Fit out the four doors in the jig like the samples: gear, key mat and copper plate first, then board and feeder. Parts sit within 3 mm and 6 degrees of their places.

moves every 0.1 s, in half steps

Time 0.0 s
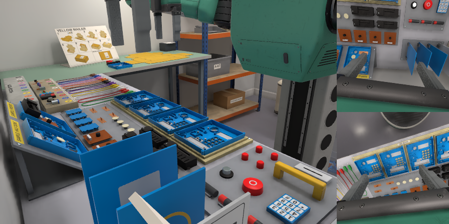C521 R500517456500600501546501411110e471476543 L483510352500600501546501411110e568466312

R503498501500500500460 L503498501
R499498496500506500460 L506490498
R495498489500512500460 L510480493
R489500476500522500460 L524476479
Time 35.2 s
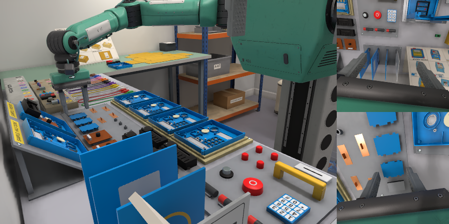C521 R421569441500600501417501444057e463494522 L526504312500600501546501411110e615474295

hold
hold
R501512502
R503526501500498500500e499508491
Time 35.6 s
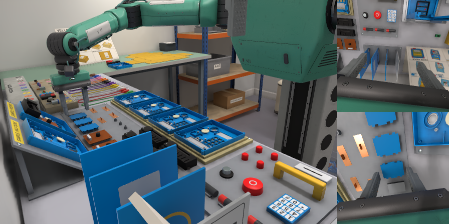C521 R421571441500600501417501444057e463495522 L526504312500600501546501411110e615474295

R504526502
R501516502
hold
R501500502
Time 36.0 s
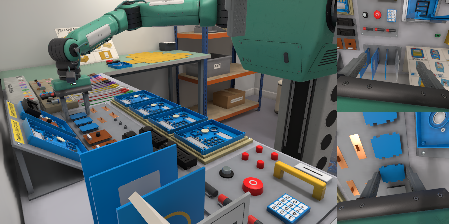C521 R421574441500600501417501444057e463496521 L526505312500600501546501411110e615473295

R501498502498500501483
hold
hold
hold
R503496501
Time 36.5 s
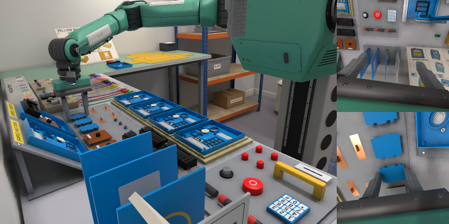C521 R421574441500600501417500444050e463496522 L526504312500600501546501411110e615473295

R503486501
R504472502
R519458504
R540454502
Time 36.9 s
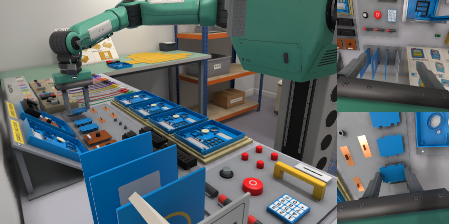C521 R424568441500600501417500444050e463493523 L526505312500600501546501411110e615473295

R567464502
R588480505
R600494504e507490524
R600498504
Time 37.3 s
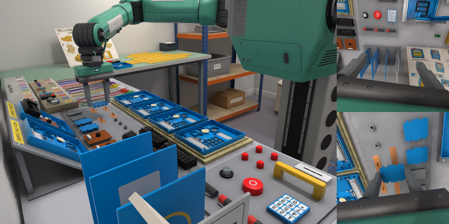C521 R443564442499600501417500444050e465490530 L526504312500600501546501411110e615473295

R600498504
R602500503
R602500503
R603500504e501496497
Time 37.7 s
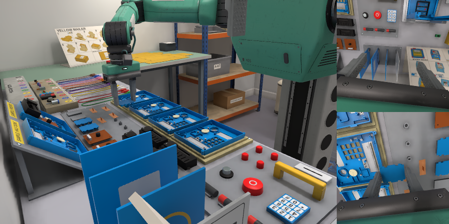C521 R462564442500600501417500444050e466490533 L526504312500600501546501411110e615473295

R603500504
R597502503
R584512503
R567522502
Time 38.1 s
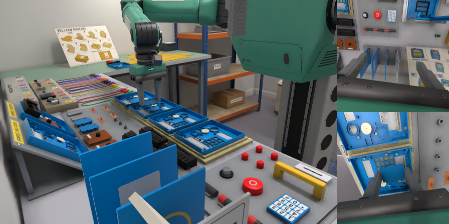C521 R485566443500600501417500444050e465490532 L526504312500600501546501411110e615474295

R542528500
R518528502
R507516503
hold
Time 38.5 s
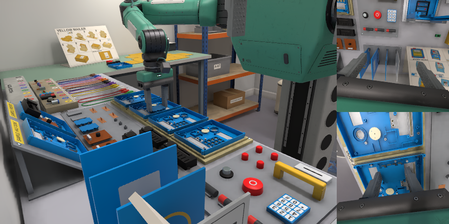C521 R489571443500600501417501444050e465493530 L526504312500600501546501411110e615474295

hold
hold
R499504503
R499510503
R501512502
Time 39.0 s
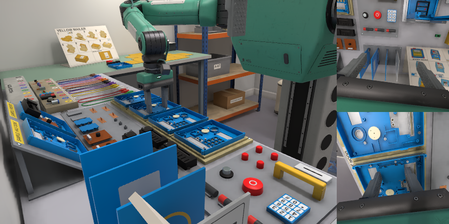C521 R489573444500600501417501444050e465494530 L526504312500600501546501411110e615474295

R501510502
R501506502
hold
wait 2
R501498502501500502510
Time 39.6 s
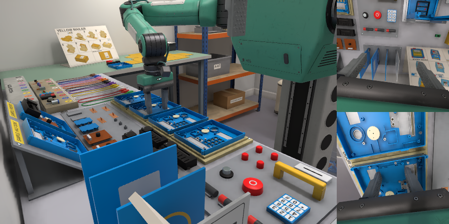C521 R489574444500600501417501444050e464495530 L526504312500600501546501411110e615474295

R501498502501500502507e498496494
Re498492494
hold
R501494502
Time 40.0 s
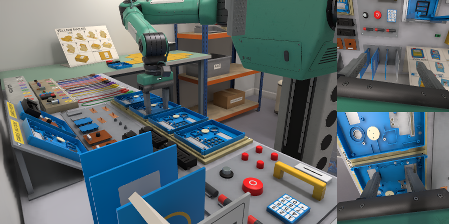C521 R489574443500600501417500444057e464493529 L526504312500600501546501411110e615472295

R501482502
R489466498
R469460494
R444466490
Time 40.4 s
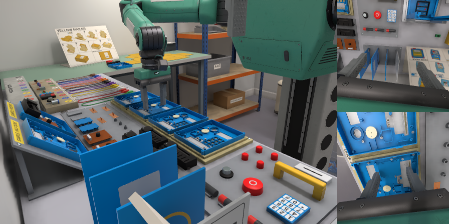C521 R487569443500600501417500444057e465491530 L526505312500600501546501411110e615472295

R421480484
R405490478
R402496478
R402500478e494502477
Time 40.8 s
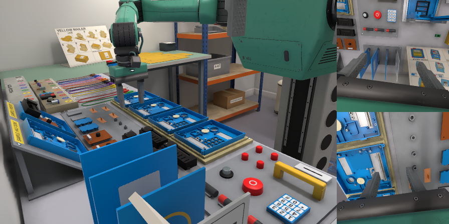C521 R469565439500600501417501444057e464490528 L526505312500600501546501411110e615472295

R400500479e493500468
R400498479e492504464
R402496478e492506460
R410500479e493510461
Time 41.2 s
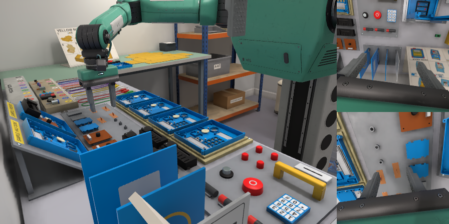C521 R446566433500600502417501444057e463491521 L526504312500600501546501411110e615473295

R423504483e493506458
R443512488
R464516493498500501500
R483514497
